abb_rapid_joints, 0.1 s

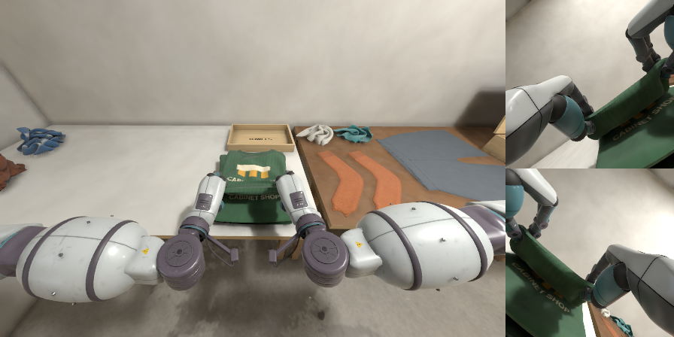R joints 110 52 -112 142 -30 -88 94, 635 -94 112, 80 0 -60, 59 20 78, 2, tips 26 40 154, 30 64 155, 3 60 155. L joints 98 53 -100 142 -33 -87 92, 633 101 108, 80 -1 -60, -60 11 -79, 4, tips 17 -40 153, 29 -62 155, 10 -66 157. Torso joints 354. Base. Head 0 40. Camera 245 0 513, 77 0 -64, 0 -100 0
T_ROB_R: MoveAbsJ [110.3,51.7,-112.4,141.7,-30.5,-87.8,93.5], vmax, fine, tool0;
T_ROB_R: g_MoveTo 1.9;
T_ROB_R: Set_thumb [25.8,40.0,153.6];
T_ROB_R: Set_index [29.8,64.4,155.5];
T_ROB_R: Set_middle [3.3,60.2,154.6];
T_ROB_L: MoveAbsJ [98.1,53.5,-100.4,141.5,-33.0,-87.0,92.1], vmax, fine, tool0;
T_ROB_L: g_MoveTo 3.6;
T_ROB_L: Set_thumb [16.9,-40.1,152.8];
T_ROB_L: Set_index [29.4,-61.9,154.6];
T_ROB_L: Set_middle [9.7,-66.3,157.2];
Set_torso [353.5];
Set_base [0.0,0.0,0.0];
Set_head [0.1,40.0];

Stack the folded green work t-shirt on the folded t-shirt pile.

T_ROB_R: MoveAbsJ [107.7,50.9,-115.1,141.3,-37.4,-90.3,94.4], vmax, fine, tool0;
T_ROB_R: g_MoveTo 0.0;
T_ROB_R: Set_thumb [26.0,77.7,137.7];
T_ROB_R: Set_index [28.1,36.9,142.5];
T_ROB_R: Set_middle [6.6,48.4,148.1];
T_ROB_L: MoveAbsJ [95.7,53.1,-103.1,141.1,-40.0,-88.6,93.4], vmax, fine, tool0;
T_ROB_L: g_MoveTo 0.0;
T_ROB_L: Set_thumb [25.6,-76.9,138.6];
T_ROB_L: Set_index [28.4,-38.9,143.8];
T_ROB_L: Set_middle [6.9,-49.8,148.0];
Set_base [0.0,0.1,0.0];
